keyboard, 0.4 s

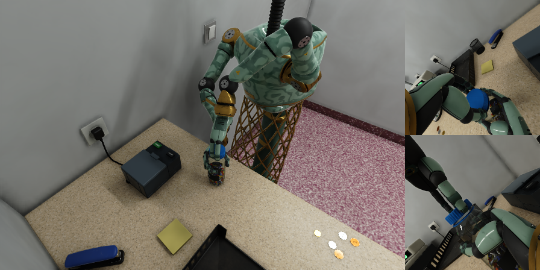R 45 596 448, 40 -1 -92, -92 0 -40, 37, tips 13 17 103, 18 77 107, 4 57 105. L 31 539 471, 0 100 0, 23 0 97, 42, tips 13 -13 104, 17 -67 105, 2 -67 105. Camera 1615, -2 71 71, 100 2 0

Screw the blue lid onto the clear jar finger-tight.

R> d4 f1 w2 q10 x15 L> d1 w1 e26 x15
